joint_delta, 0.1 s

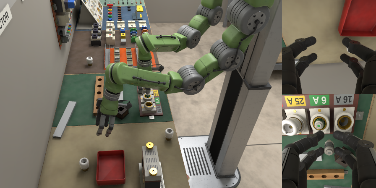R joints -38 -2 52 60 55 -141 3, 438 76 107, 1 0 -100, 0 100 0, 15, tips 19 -16 147, 18 16 147, -18 18 148, -18 -17 147. L joints 10 15 27 70 134 114 46, 628 329 116, 28 19 -94, -11 98 17, 48, tips 18 32 147, 18 -32 147, -18 -32 147, -18 32 147. Torso joints 811. Base. Camera 549 1083 927, -8 -76 -64, -100 8 2

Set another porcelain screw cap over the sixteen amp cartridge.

R445486513494496511548501t500500500i500500500m500496499r500503499 L534565451457541420597501t500501500i500499500m500500500r500500500 B500500500
